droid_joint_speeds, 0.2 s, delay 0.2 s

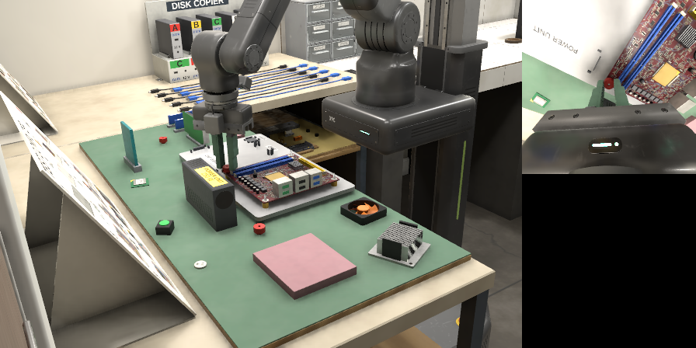R joints -16 48 91 0 41 161, 545 75 62, 0 0 -100, -57 82 0, 18. Torso joints 483. Base. Camera 966 997 483, -43 -80 -41, -87 50 -6

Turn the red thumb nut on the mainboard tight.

[0.00, 0.00, 0.00, 0.00, 0.00, 0.00, 0.70, 0.000, 0.000, 0.000, 0.00]
